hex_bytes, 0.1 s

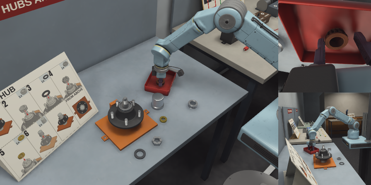R 103 871 979, 0 100 -1, 5 1 100, 55. Base. Camera 1755, 0 69 72, 100 0 0

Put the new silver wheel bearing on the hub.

8007EC7DA8008008003AF800800800
